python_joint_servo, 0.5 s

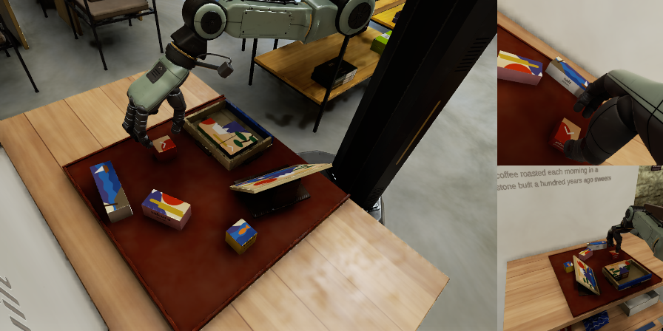R joints -9 14 84 8 -61 -13, 662 133 86, 1 0 -100, 94 34 1, 50, tips 20 22 149, 31 90 150, 9 91 150, -13 48 79. Torso joints 729. Base. Camera 667 674 591, -26 -61 -75, -96 28 10
arm.servo_j([-0.151, 0.243, 1.464, 0.138, -1.068, -0.225])
arm.gripper.move(0.050)
arm.move_thumb(0.020, 0.022, 0.149)
arm.move_index(0.031, 0.090, 0.150)
arm.move_middle(0.009, 0.091, 0.150)
arm.move_ring(-0.013, 0.048, 0.079)
torso.move(0.729)
base.move(0.000, 0.000, 0.000)

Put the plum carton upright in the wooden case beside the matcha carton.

arm.servo_j([-0.150, 0.245, 1.367, 0.140, -0.982, -0.240])
arm.gripper.move(0.049)
arm.move_thumb(0.020, 0.021, 0.149)
arm.move_index(0.031, 0.091, 0.150)
arm.move_middle(0.009, 0.090, 0.150)
arm.move_ring(-0.013, 0.049, 0.079)
